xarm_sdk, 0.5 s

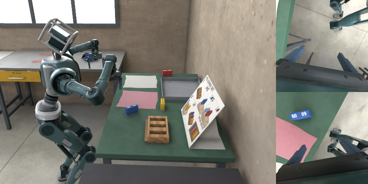R 347 -268 156, 0 -1 -100, -95 -31 0, 110. L 327 333 119, -1 -17 -99, -97 25 -3, 110. Base. Camera 73 -1737 830, 27 87 -42, 96 -30 -1
right.set_servo_cartesian([346.6, -268.0, 155.8, 179.8, -0.8, -71.8])
right.set_gripper_position(850)
left.set_servo_cartesian([326.8, 333.4, 118.8, -178.2, -9.7, -104.8])
left.set_gripper_position(850)
base.move(0.0, 0.0, 0.0)

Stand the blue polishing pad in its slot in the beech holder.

right.set_servo_cartesian([346.6, -268.1, 155.9, 179.8, -0.8, -71.8])
left.set_servo_cartesian([336.7, 321.1, 130.9, -179.8, -3.8, -109.3])
